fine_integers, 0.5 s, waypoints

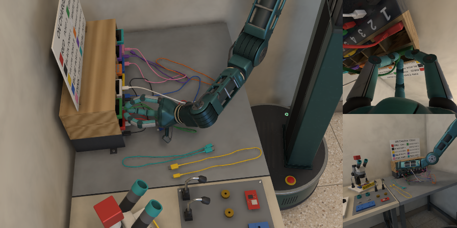R 533 368 150, 100 0 4, -3 52 85, 13, tips 0 -12 152, 19 11 153, -10 6 153. Base. Camera 245 1081 1058, 13 -61 -78, -99 -14 -6
53298,36819,14992,7777,13844,8033,1329,0,-1168,15248,1915,1106,15257,-956,552,15282,0,0,0

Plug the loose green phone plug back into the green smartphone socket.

52666,36649,14949,7835,13769,8136,0,0,-176,14958,1906,1089,15257,366,-203,14713,12,-1,-4
